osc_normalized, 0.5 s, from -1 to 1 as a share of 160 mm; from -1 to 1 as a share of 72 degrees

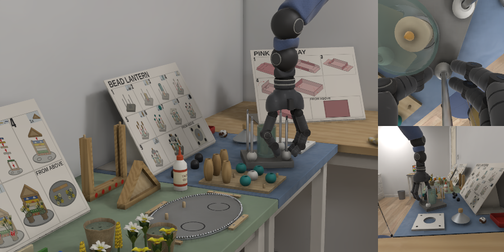R 470 -566 55, -2 3 -100, -97 -25 1, 26, tips 0 -24 176, 15 24 178, -15 24 178. Base. Camera 729 1198 538, 1 -97 -23, -100 -1 -2

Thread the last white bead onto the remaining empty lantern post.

[0.002, -0.003, 0.155, -0.006, -0.006, 0.000, 0.60, 0.000, -0.008, 0.000, 0.000, 0.009, 0.001, 0.000, 0.009, 0.001, 0.000, 0.000, 0.000]
